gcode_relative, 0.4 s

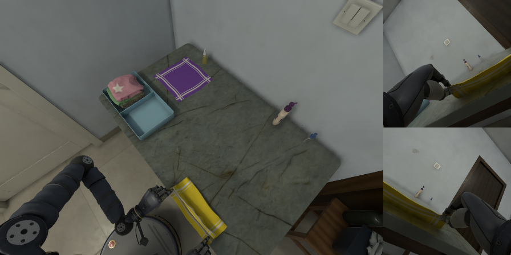R 436 -129 56, 87 0 -49, 49 0 87, 0, tips 15 40 125, 18 51 126, 6 45 63, -10 43 56, -22 41 51. L 436 116 56, 84 0 -54, -54 0 -84, 0, tips 16 -39 125, 18 -53 126, 6 -45 63, -10 -43 56, -22 -42 51. Base. Camera 469 -21 876, 27 35 -90, 76 -65 -2

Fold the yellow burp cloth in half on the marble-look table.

T1 G91 G1 X23.0 Y-1.0 Z30.5 A-0.4 B7.0 C-0.1 S0.0
T2 G91 G1 X23.1 Y0.1 Z30.5 A-0.2 B5.3 C0.1 S0.0
